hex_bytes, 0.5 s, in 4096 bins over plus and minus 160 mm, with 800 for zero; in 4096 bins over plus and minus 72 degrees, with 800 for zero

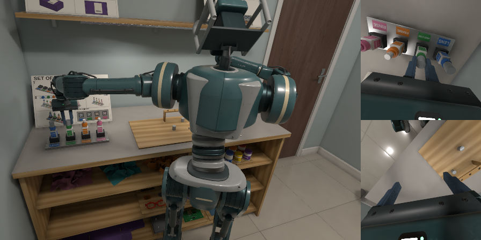R 230 407 1161, 0 100 0, -99 0 17, 110. L -530 547 994, 0 100 1, -93 0 -37, 21. Base. Camera 663, 3 44 90, 100 -8 0

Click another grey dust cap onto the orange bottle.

8008008008008008000008028027C67F97FE7FFAD7800800800
